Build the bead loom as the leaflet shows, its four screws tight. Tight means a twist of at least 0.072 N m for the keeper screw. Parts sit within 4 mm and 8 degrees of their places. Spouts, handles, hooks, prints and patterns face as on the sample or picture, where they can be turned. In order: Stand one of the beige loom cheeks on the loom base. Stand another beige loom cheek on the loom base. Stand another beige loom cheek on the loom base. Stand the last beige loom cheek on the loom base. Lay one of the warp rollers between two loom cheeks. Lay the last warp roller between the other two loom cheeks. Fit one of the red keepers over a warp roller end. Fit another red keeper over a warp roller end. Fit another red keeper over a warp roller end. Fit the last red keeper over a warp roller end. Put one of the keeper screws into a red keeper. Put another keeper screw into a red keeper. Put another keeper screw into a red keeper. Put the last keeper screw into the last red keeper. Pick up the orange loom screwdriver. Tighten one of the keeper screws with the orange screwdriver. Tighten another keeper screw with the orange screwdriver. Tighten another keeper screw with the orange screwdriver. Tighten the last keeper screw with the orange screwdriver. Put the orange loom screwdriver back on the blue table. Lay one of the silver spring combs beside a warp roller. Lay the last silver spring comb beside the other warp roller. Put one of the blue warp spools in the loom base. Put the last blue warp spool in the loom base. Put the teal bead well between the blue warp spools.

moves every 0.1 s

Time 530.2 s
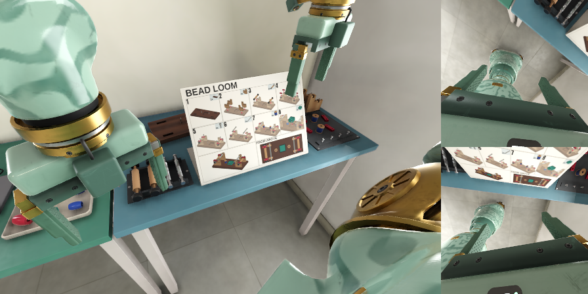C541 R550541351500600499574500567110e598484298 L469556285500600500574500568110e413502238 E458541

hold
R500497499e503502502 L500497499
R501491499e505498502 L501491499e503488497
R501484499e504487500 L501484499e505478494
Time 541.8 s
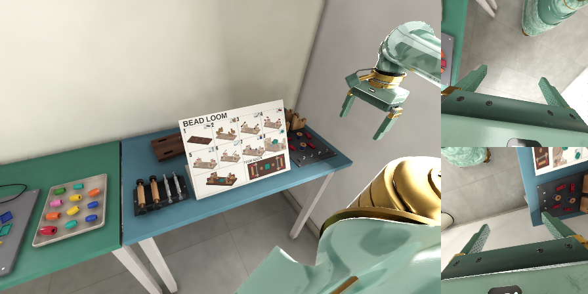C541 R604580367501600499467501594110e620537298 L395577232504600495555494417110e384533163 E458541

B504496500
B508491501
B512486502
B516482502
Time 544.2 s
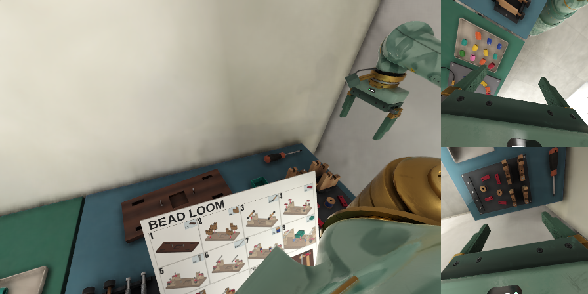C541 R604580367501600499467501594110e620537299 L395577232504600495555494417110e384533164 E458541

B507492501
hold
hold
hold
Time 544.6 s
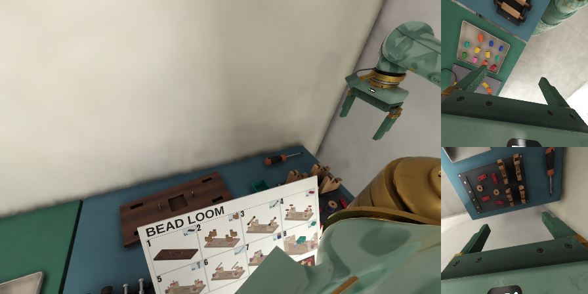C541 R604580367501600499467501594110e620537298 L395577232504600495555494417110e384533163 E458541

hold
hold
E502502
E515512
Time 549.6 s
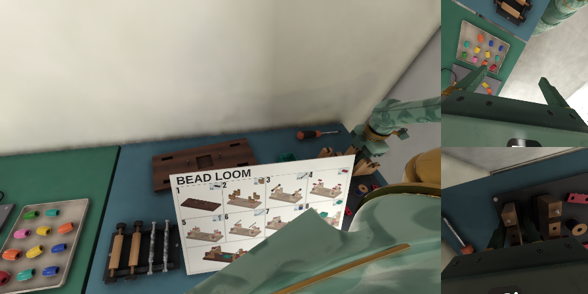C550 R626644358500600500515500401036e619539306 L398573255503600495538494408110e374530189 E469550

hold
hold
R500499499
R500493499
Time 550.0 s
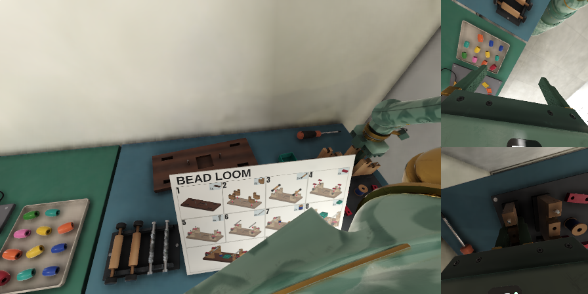C550 R626644358500600500515500401016e619539306 L398573255503600495538494408110e374530189 E469550

R500482500
R496466501
R488449502
R477442504500499500500e514488475
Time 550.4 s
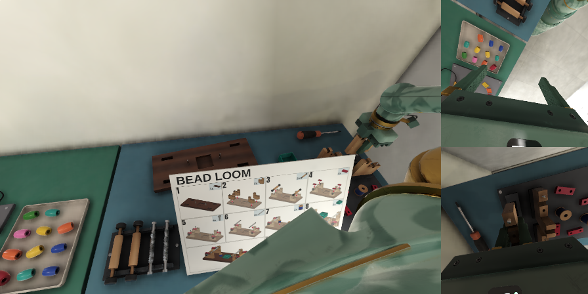C550 R623631358500600500515500401016e623534299 L397573255503600495538494408110e373530189 E469550

R463444507
R450454509499498501500
R440467510499498501500
R432480512499497501500
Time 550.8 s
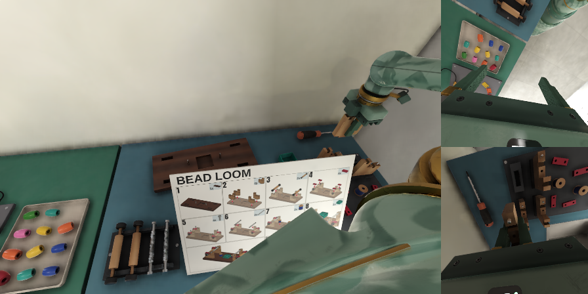C550 R605612361500600500518500402016e625532296 L398573255503600495538494408110e374530190 E469550

R429491512
R429501512499498500500
R429508512500498500500
R430513511500497501500
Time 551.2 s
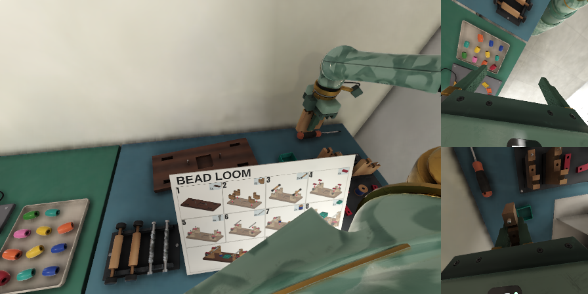C550 R572612367501600499521499402016e616536310 L398573255503600495538494408110e374530189 E469550

R431517511500497501500e464514538
R433520511e459515537
R433523511501498501500e455515535
R435527510500498501500
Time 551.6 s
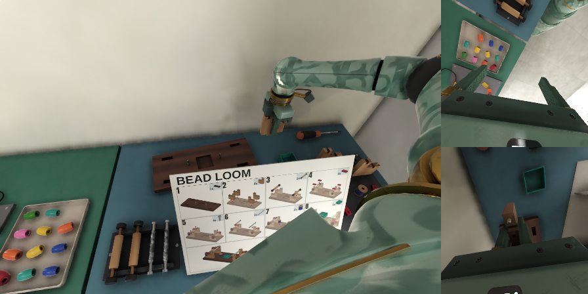C550 R544621371500600499525499403016e599543326 L398573255503600495538494408110e374530190 E469550

R436528511500498500500
R442530510
R450530508501499501500
R464527506
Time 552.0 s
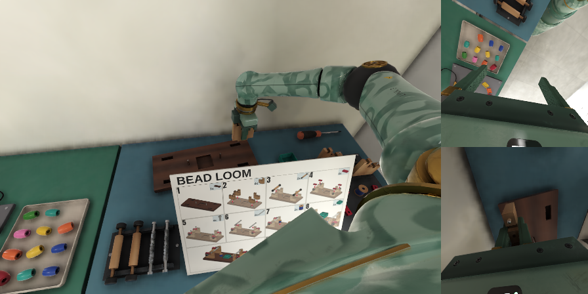C550 R521633375501600498526498404016e577551335 L398573255503600495538494408110e374530189 E469550

R479520504
R491513502
hold
R500501500
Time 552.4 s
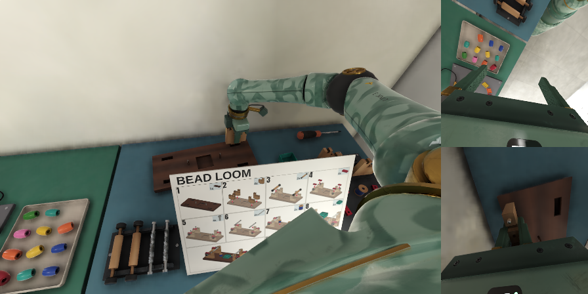C550 R517638376500600499526499404016e570555336 L398573255503600495538494408110e374530189 E469550

hold
hold
R501503499500499499500
R500506499
R500507499501500499500
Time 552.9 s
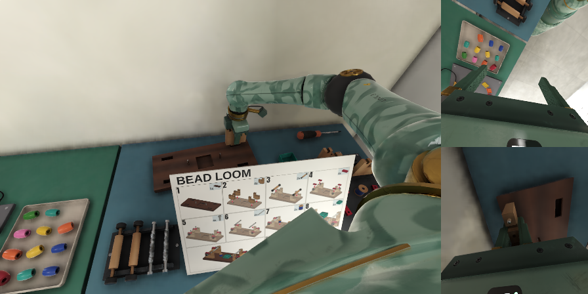C550 R517640376501600499527499404016e569556335 L398573255503600495538494408110e374530189 E469550

R500506500
R500506500
R501507500
R501510500
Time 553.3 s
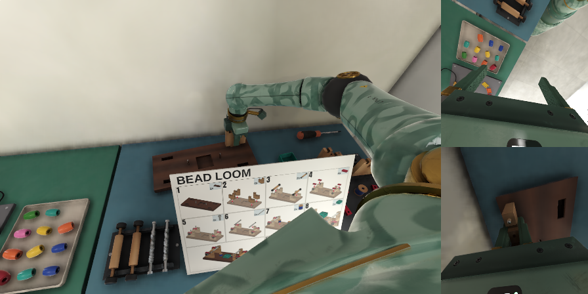C550 R517642376501600500527500404016e569557336 L398573255503600495538494408110e374530190 E469550

R501514500
R501515500
R501515500
R501515500
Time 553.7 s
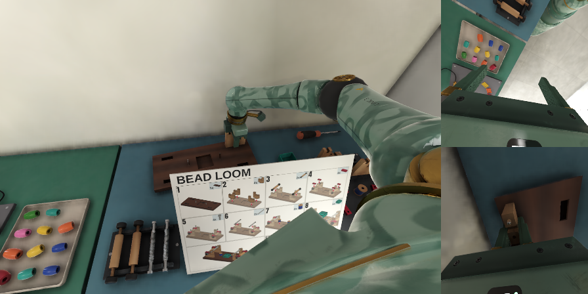C550 R517644377501600500527500404016e567559336 L397573255503600495538494408110e374530190 E469550

R501515500
R502514500
R502514500
hold
hold
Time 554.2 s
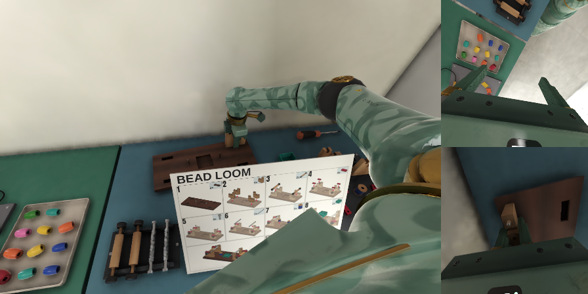C550 R517645377501600500527500404016e567559336 L398573255503600495538494408110e374530191 E469550

R500502502500500500500
hold
hold
hold
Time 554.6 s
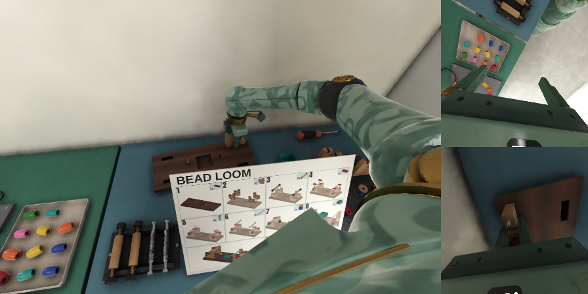C550 R516644376501600500527499404016e567559335 L398573255503600495538494408110e374530190 E469550

R500500500500500500500
hold
hold
hold
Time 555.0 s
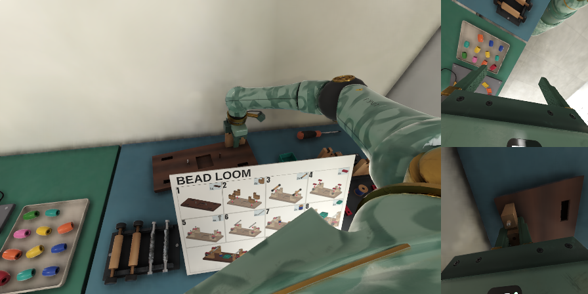C550 R516644376501600500527499404016e567559335 L398573255503600495538494408110e374530190 E469550

hold
R500500500500500500520
hold
hold
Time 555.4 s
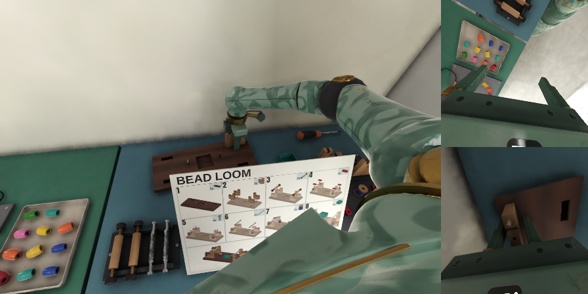C550 R516644376501600500527499404036e567559335 L398573255503600495538494408110e374530190 E469550

hold
R501495499
R501487498
R502477499
R501468499
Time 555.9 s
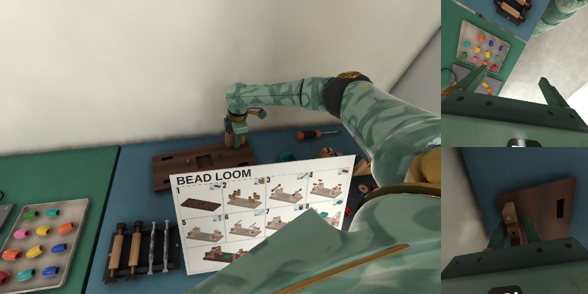C550 R517640376501600500527499404036e570556335 L398573255503600495538494408110e374530189 E469550

R510463499500495500500
R526461499499486500500
R546466498499473500500
R561474496500460500500
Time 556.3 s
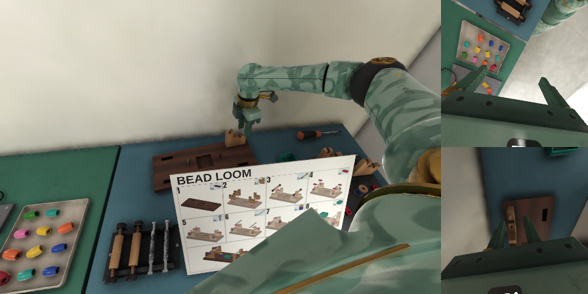C550 R527624375501600500545499411036e582548334 L398573255503600495538494408110e374530189 E469550

R568484494500451500500
R568490492499446500500
R565494490499444500500
R563496488500444500500
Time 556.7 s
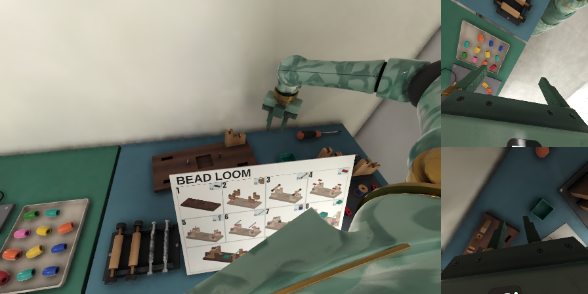C550 R554620373500600499594500465036e602544323 L398573255503600495538494408110e374530189 E469550

R561496487500444500500
R559497485500444500500
R557498483500444499500
R558498481500444499500
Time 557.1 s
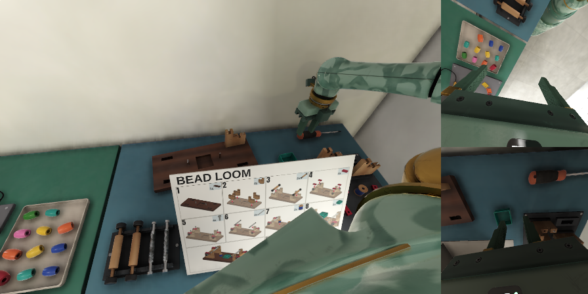C550 R578619367500600499590501543036e616537310 L398573255503600495538494408110e374530189 E469550

R559498478499443499500
R560499475499443500500e521483467
R562500471500445500500e519485464
R563501469500448500500
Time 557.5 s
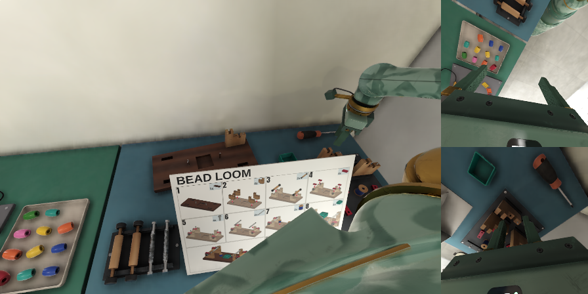C550 R600618358500600498541502591036e625530296 L398573255503600495538494408110e374530189 E469550

R560504468500457499500
R552507471500470500500
R539510477500483500500
R524511485
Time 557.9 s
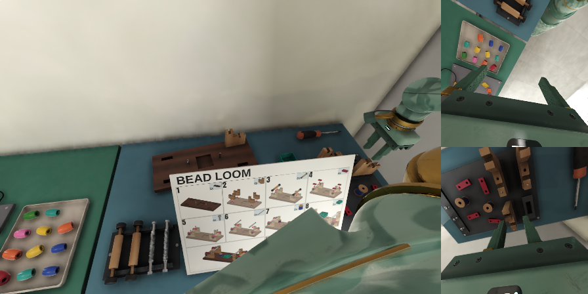C550 R625621345499600499487501599036e629526286 L398573255503600495538494408110e374530190 E469550

R512509493
hold
hold
R500500500
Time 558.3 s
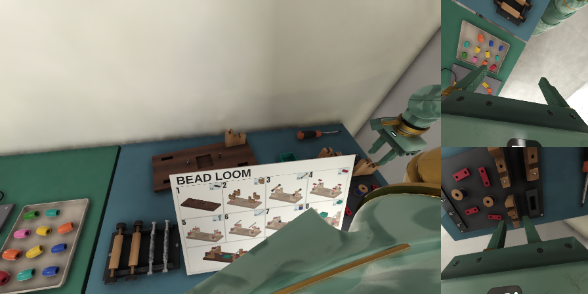C550 R628624343500600499486501599036e629526285 L398573255503600495538494408110e374530189 E469550

hold
R500506499
R499515499500499500500
R499525499
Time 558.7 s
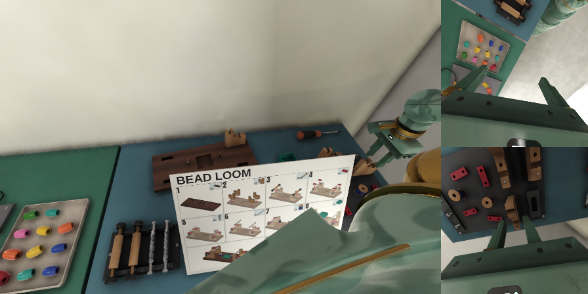C550 R628628343500600499485501599036e629527287 L398573255503600495538494408110e374530190 E469550

R499533499
R499535499
R499531499
R500523499
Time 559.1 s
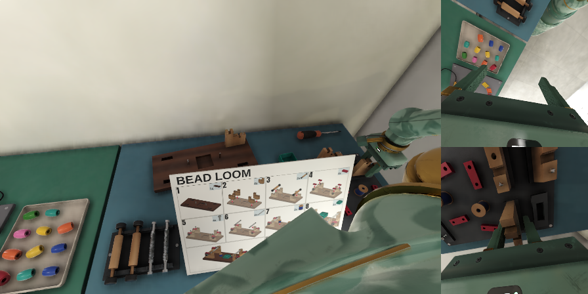C550 R628640343500600499485501599036e626532294 L398573255503600495538494408110e374530189 E469550

R500515499
R500507500
R500502500
hold
hold
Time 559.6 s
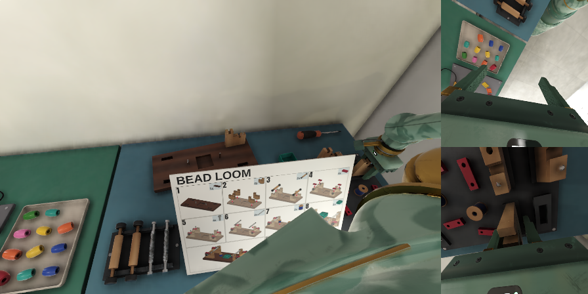C550 R628644343500600499485501599036e625534297 L398573255503600495538494408110e374530189 E469550

hold
R500500500500500500464
hold
hold
hold
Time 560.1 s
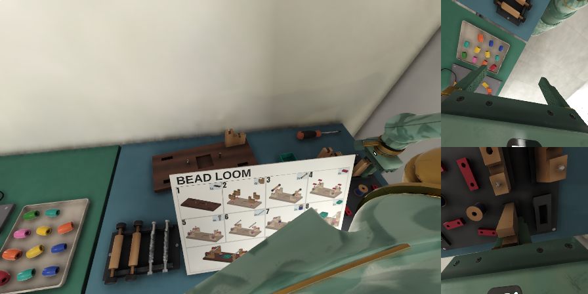C550 R628644343500600499485501599016e625534297 L398573255503600495538494408110e374530189 E469550

R500493500
R500483500e506494487
R497468500e509490479
R490452500500499500500e511485470
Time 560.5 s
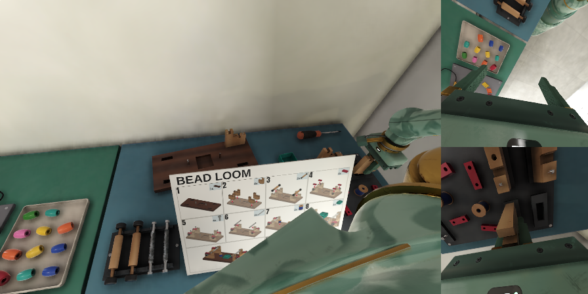C550 R627638343500600499485501599016e627531292 L398573255503600495538494408110e373530189 E469550

R479444501
R466444503500498500500
R453453504
R442465506499498500500
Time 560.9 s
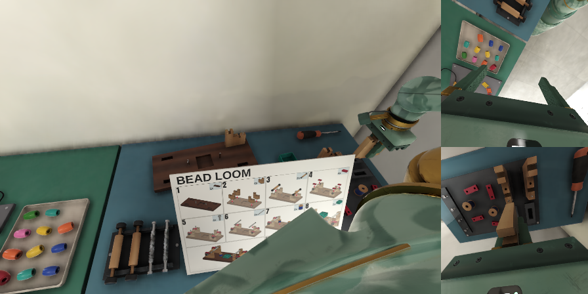C550 R614616344501600500483501598016e629524283 L398573255503600495538494408110e374530190 E469550

R435479506499498501500
R431490506499497501500
R431500506500497501500
R431507506500497501500
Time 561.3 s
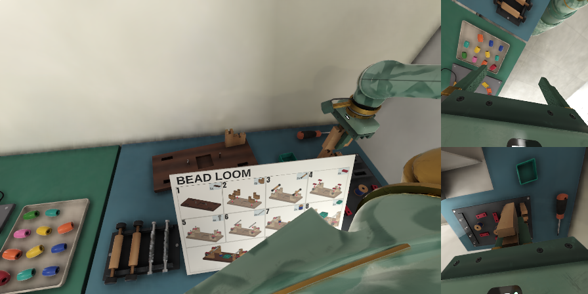C550 R591610346501600499480501598016e626527293 L398573255503600495538494408110e374530190 E469550

R431513505500498501500
R432517505500498501500
R434521505500498500500
R435524506500498500500
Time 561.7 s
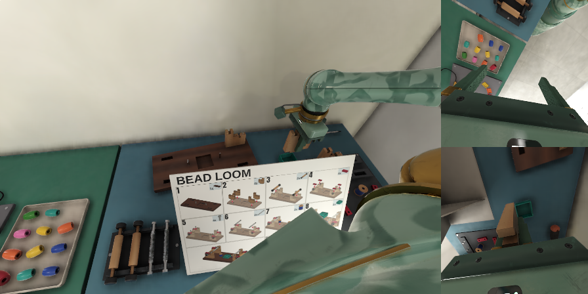C550 R559617348501600499476502597016e615538311 L398573255503600495538494408110e374530190 E469550

R437527505501498501500e459528539
R438529505501498501500
R444529505501498501500
R453529503
